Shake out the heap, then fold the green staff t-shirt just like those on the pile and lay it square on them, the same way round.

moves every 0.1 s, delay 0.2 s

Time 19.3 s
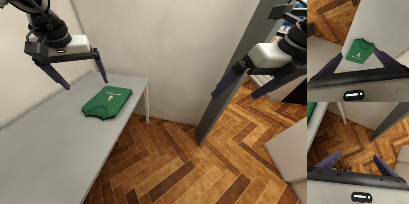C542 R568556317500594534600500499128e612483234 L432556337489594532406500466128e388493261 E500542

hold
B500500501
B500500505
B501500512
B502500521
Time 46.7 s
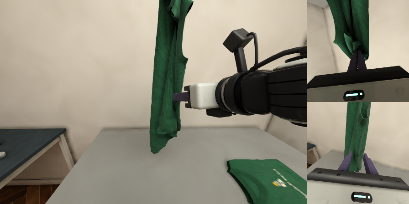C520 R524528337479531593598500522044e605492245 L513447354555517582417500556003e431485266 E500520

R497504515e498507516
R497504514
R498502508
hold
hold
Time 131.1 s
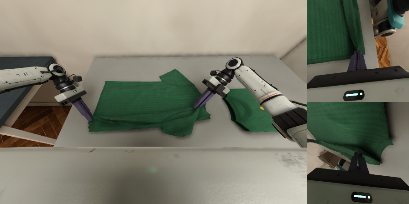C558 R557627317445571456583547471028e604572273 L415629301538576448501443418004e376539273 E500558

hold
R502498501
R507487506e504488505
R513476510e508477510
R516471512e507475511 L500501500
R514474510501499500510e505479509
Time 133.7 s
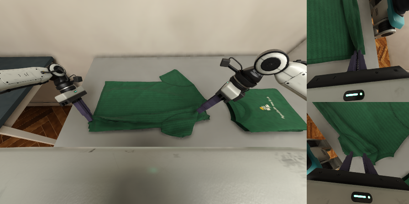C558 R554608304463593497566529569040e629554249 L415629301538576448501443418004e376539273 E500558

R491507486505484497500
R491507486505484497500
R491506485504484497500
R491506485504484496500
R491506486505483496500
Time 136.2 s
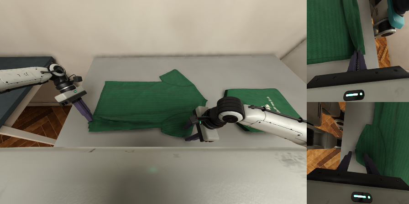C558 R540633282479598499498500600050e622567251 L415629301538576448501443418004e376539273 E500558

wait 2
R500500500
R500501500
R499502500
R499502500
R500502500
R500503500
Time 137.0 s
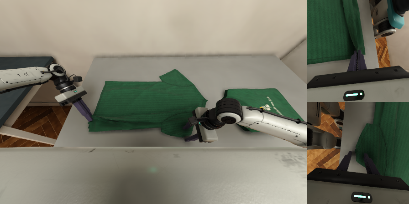C558 R540634282479598499498500600050e622568251 L415629301538576448501443418004e376539273 E500558

R500503500
R499502500
R499502500
R500502500500500500491
hold
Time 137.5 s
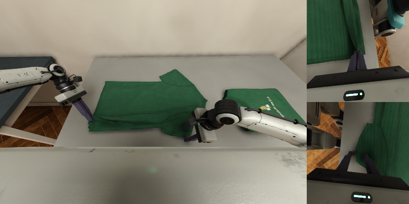C558 R539636282479598500498500600050e622568251 L415629301538576448501443418004e376539273 E500558

R500501500
R500501500500500500495
hold
R500502500500500500497
hold
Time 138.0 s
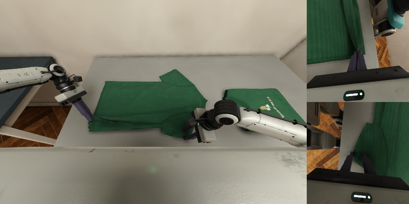C558 R539636282479598500498500600035e622568251 L415629301538576448501443418004e376539273 E500558

R500502499
R500502499499500500491
hold
R500503499499500500496
hold
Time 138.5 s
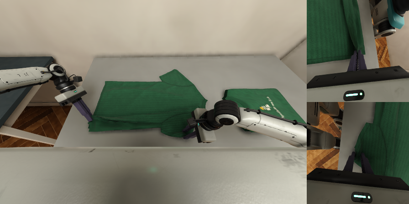C558 R539636282479598500498500600024e622568251 L415629301538576448501443418004e376539273 E500558

R500502499500500500491
hold
R500502499499500500495
hold
R500503499499500500497
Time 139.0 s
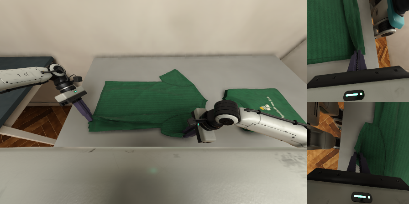C558 R539636282479598500498499600005e622568251 L415629301538576448501443418004e376539273 E500558

hold
R500502499
hold
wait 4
R500494495498500505500 L500495496502500499500
R500485490495501510500 L500491491505499497500
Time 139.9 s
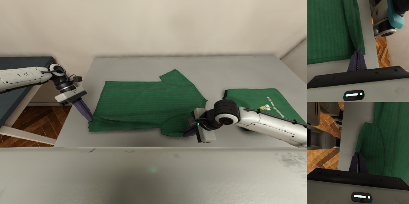C558 R539636282479598500498500600004e622568251 L415629301538576448501443418004e376539273 E500558

R500479488495501513500 L501489488507498497500
R500478489495500513500 L501489488507498497500
R500479490495500512500 L500489489507498497500
R500479490495501512500 L499490489507499497500
R499482486495501511500 L499493486508499498500
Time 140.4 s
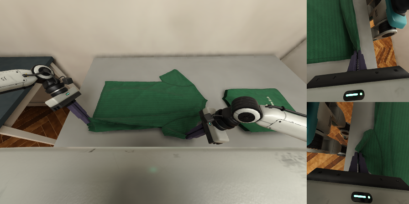C558 R539626276459591492498508600004e630556242 L416624295543580459501454411004e367535259 E500558

R499485483494501510500 L500497483509500500500
R500486482494502509500 L500499482509500500500
R500486482494502509500 L500499482509500500500
R499486481494502509500 L500498482509500500500
R500486481494501509500 L500498482510500500500
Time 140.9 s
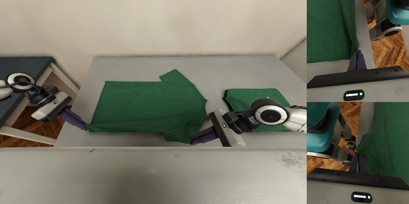C558 R539617268442580485499518598004e635542233 L415622286544586473501470405004e361534239 E500558

R501486481493501509500 L500498482510500500500
R500486485494502508500 L500498483508500500500
R500487498496501504500 L500498491504500500500
R500488510 L500497500
R500489517498499499500 L500497504499500500500
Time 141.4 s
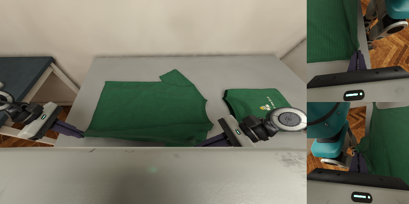C558 R539609260431570479499527596004e636531228 L415620278544589487502485401004e360534221 E500558

R500489517498499499500 L500497504498500500500
R500489517498500499500 L500497504
R500490518498500498500 L500498504498500500500
R500494520498499498500 L500499505497500500500
R501498521497499497500 L500499507496500500500
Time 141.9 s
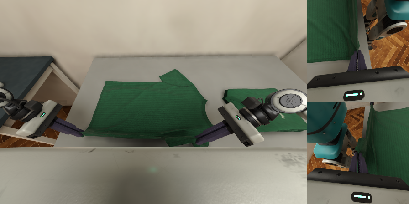C558 R539603270433570476498531595004e635539233 L416619280544588485502482402004e360534224 E500558

R501500522497499497500 L500500507496500500500
R500501523497499497500 L500500507496500500500
R500501523497499497500 L500500507496500500500
R501501522497499497500 L501500507496500500500
R501503521497499497500 L500502507495500500500
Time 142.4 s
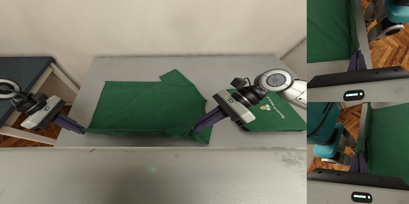C558 R540603282438572470498536593004e630553245 L416619283544587478502474403004e360534233 E500558

R500506520497499496500 L499503507495500500500
R500507519497499496500 L499503507495500500500
R500507519497499497500 L500503507495500500500
R501507520497499497500 L500503507495500500500
R501508520497499497500 L500503508495500500500
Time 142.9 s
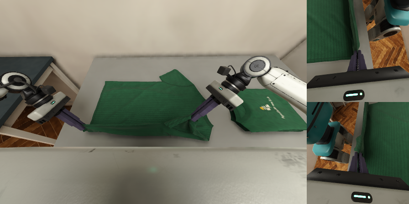C558 R540605293443574464498542591004e623560257 L416620287544584469501465406004e362534243 E500558

R500508520497499496500 L500503508495500500500e505498520
R500507519497498496500 L500503507495500500500
R501509518497498497500 L499503508495500500500
R501512516497499497500 L500505507495500500500
R501513515497499497500 L501505507494500500500
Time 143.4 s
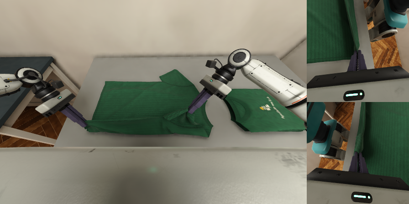C558 R540610304448574458498548588004e614564268 L415622291544581461501456410004e365534253 E500558

R500513515497498497500 L500505507494500500500
R500512516497498497500 L500505507494500500500
R501513516497498496500 L500506507495500500500
R501513516497499496500 L500505507495500500500
R501513515497499497500 L500505507494500500500
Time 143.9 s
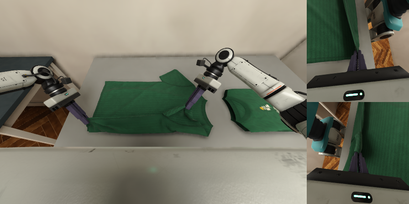C558 R541617313454574451498554584004e604566278 L416625295545576452501446416004e370537264 E500558

R500515516497498497500 L501507507493501501500
R500519516496497496500 L501510506493503503500
R500520516496497496500 L500511507493503504500
R500518515497498496500 L500511506493503504500
R501511509498499497500 L500506504495502502500
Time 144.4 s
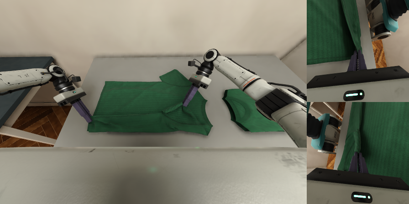C558 R541626321461573444498561580004e589566288 L416629299541570442501436423004e378542276 E500558

L500502501
hold
hold
R500500500500500500500
hold
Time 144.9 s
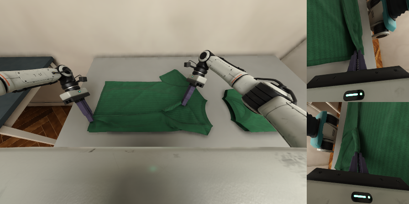C558 R541629323463573442499562579004e583565291 L416631300538569438501433426004e382544279 E500558

hold
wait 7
R500494493501501501500
R499489485503501501500e532502485
R500487482503501502500
R500486481503501503500
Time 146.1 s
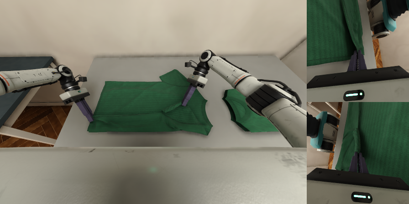C558 R541626320463574445499559580004e591565287 L416631300538568438501433426004e382544279 E500558

R499486482503502502500
R499487482502502502500
R499487482502501503500
R500487482503501502500
R500488481503501502500
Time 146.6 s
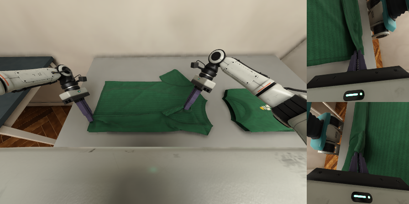C558 R541619310458576451499554584004e605566278 L416630300538568438501433426004e382544279 E500558

R499489480504501503500
R499490479504501504500
R499490478503502504500
R499490479504502504500
R500490479504501503500
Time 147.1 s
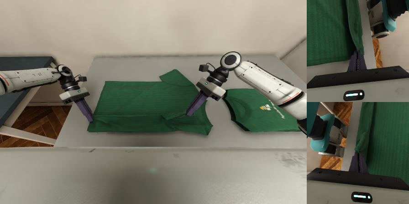C558 R540613299453577458499547588004e616564266 L416630300538568438501433426004e382544279 E500558

R500490479504501503500
R499492482503501503500
R500498495500500502500
R500506509497500499500
R500509516495499498500
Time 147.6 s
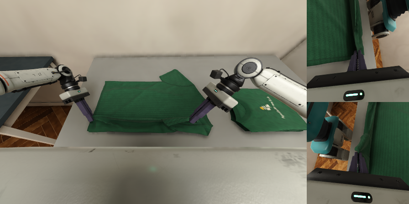C558 R540609290448577464498542591004e623561257 L416630300538569438501433426004e382544279 E500558

R501509516496499497500
R501509515496499497500
R501509515496499498500
R500509516496499498500
R500509516496499497500
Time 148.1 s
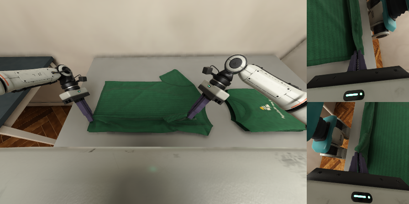C558 R540614299452576456498550587004e615565267 L416630300538569438501433426004e382544279 E500558

R501511514496498497500
R501513513495498497500
R501513513495498497500
R501513514495498497500
R501514514495498497500
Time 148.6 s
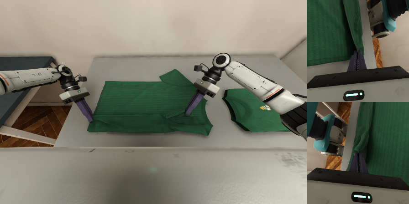C558 R541620307457573447498558581004e605567276 L416630300538569438501433426004e382544279 E500558

R501514513495498497500
R502513513495498497500
R501512512495499497500
R500508507497499498500
hold
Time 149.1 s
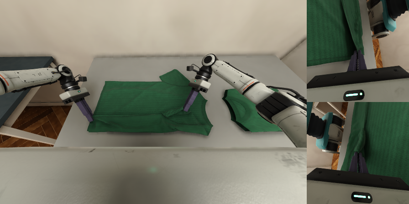C558 R541627314462569438499567575004e591568286 L416630300538569438501433426004e382544279 E500558

R501500500
hold
hold
hold
hold
hold
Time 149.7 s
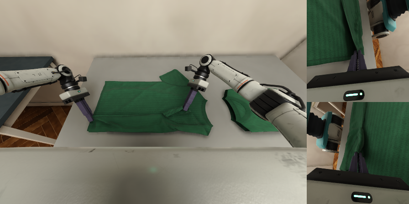C558 R542628314463569437499567574004e590568287 L416630300538569438501433426004e382544279 E500558

hold
R500500500500500500526 L500500500500500500526
hold
hold
hold
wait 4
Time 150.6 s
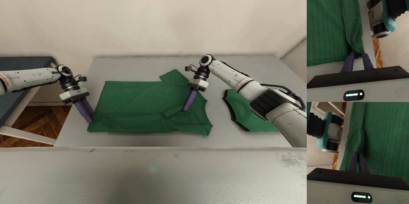C558 R542628314463569438499567575029e590568287 L416630300538569438501433426030e382544279 E500558

R500498502 L499498501
R503491509 L496491509
R507484517 L492484518e509494510
R509480522 L491480522
R509481520 L491481520
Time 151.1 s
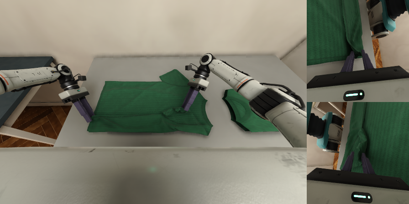C558 R543625317463569437498567574030e588565289 L415628303539569438501433426030e384542281 E500558

R505488512 L494489512
L498496503
hold
L500500500
R500500501501501499510 L500500501501500500510
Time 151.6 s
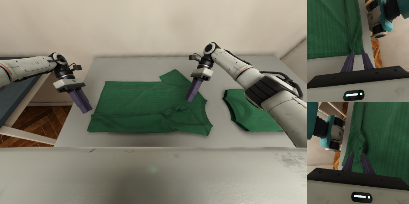C558 R546619324463569437498567574030e583560293 L412622309538568438501433426030e387542284 E500558

R500498506504503498500 L500498504505504500500
R500495510507504497500 L500496509510509501500
R500494512508505496500 L501495511513511501500
R499494513508506495500 L501494511513511501500
R499494514508506496500e513493497 L500494511513511501500
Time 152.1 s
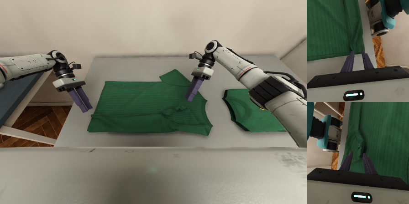C558 R546618327464575444504561579040e588560291 L412620312533575442494441420040e385537283 E500558

R500494514508506496500 L500494512513511501500
R500494513508506496500 L501494512513511501500
R499494513508506496500 L501494512513511501500
R500494513508505496500 L501494511512511501500
R499493513509505496500 L501494511512511501500
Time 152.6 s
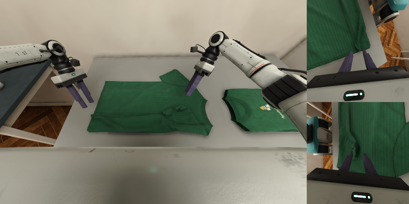C558 R545614334465585461519547586040e594556290 L412617318520588458477462410040e380531279 E500558

R500493513509506496500 L501494512513511501500e494490493
R500493513508506496500 L501493512513511501500e494489492
R500494513508506496500 L501493512512510501500
R500494513508505496500 L501494512512511501500
R500493513508505496500 L501493512513511501500
